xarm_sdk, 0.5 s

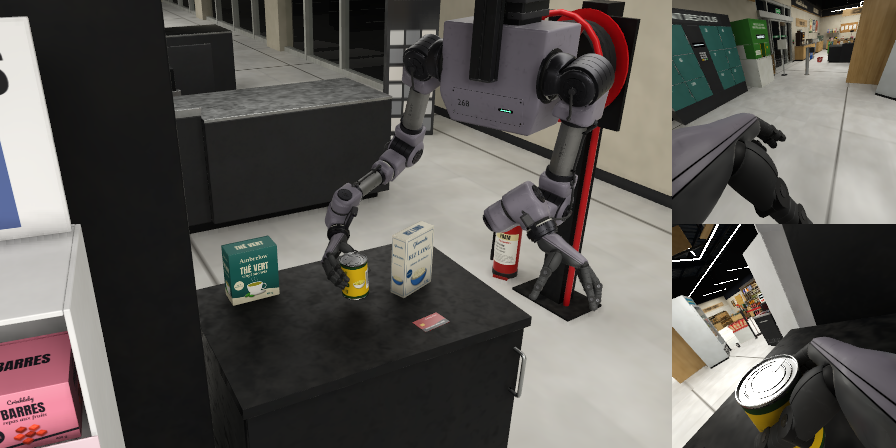R 359 -198 98, 7 86 -51, 100 -8 0, 66, tips 18 -4 124, 23 77 129, 5 77 130, -13 76 127, -32 64 111. L 326 372 250, 45 20 -87, 42 -91 1, 96, tips 15 12 123, 26 -105 124, 5 -106 125, -16 -106 122, -40 -102 103. Base. Camera 1439 814 940, -64 -64 -42, -70 71 -1
right.set_servo_cartesian([358.7, -198.1, 98.2, -179.7, -59.6, 85.3])
right.set_gripper_position(582)
right.move_thumb(17.6, -4.0, 123.8)
right.move_index(23.1, 76.7, 129.0)
right.move_middle(5.0, 76.6, 129.6)
right.move_ring(-13.2, 75.9, 127.3)
right.move_little(-31.6, 64.0, 111.4)
left.set_servo_cartesian([326.2, 371.6, 250.1, 179.6, -29.6, 25.1])
left.set_gripper_position(850)
left.move_thumb(15.0, 12.0, 123.1)
left.move_index(25.9, -105.4, 124.4)
left.move_middle(5.0, -106.2, 125.3)
left.move_ring(-16.1, -106.4, 121.7)
left.move_little(-39.7, -102.0, 103.2)
base.move(0.0, 0.0, 0.0)

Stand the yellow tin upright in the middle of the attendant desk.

right.set_servo_cartesian([353.4, -195.3, 93.6, -179.7, -61.0, 85.2])
right.set_gripper_position(450)
right.move_thumb(12.8, 12.6, 123.9)
right.move_index(22.1, 67.2, 128.2)
right.move_middle(5.0, 68.0, 128.1)
right.move_ring(-13.3, 72.8, 127.1)
right.move_little(-29.3, 53.3, 109.3)
left.set_servo_cartesian([326.6, 371.5, 250.0, 179.6, -29.6, 25.1])
base.move(0.0, -0.1, 0.0)
